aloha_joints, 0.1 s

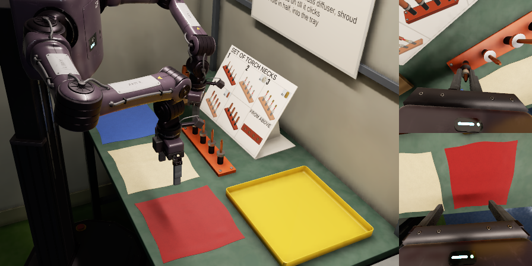R joints 78 60 -92 115 -81 -11 115, 400 -244 161, 0 0 -100, 49 -87 0, 110. L joints 80 42 -106 99 -68 -11 140, 441 183 89, 0 0 -100, -10 -100 0, 17. Torso joints 847. Base. Camera 550 -1287 970, -5 84 -54, 100 8 3
[1.396, 0.734, -1.857, 1.730, -1.190, -0.191, 2.450, 0.16, 1.359, 1.047, -1.606, 2.012, -1.413, -0.192, 2.014, 1.00, 0.847, 0.000, 0.000, 0.000]

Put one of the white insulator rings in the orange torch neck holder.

[1.386, 0.729, -1.860, 1.720, -1.179, -0.197, 2.443, 0.13, 1.359, 1.047, -1.606, 2.011, -1.413, -0.192, 2.014, 1.00, 0.847, 0.000, 0.000, 0.000]
